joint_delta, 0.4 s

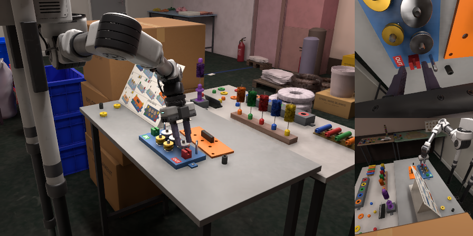R joints 92 105 -112 137 -110 78 -43, 520 -232 71, 0 -34 -94, 100 2 -1, 32. Torso joints 681. Base. Camera -26 -1035 550, 50 78 -38, 84 -55 0

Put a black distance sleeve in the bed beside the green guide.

R405493542561560540525500 T499 B500500500
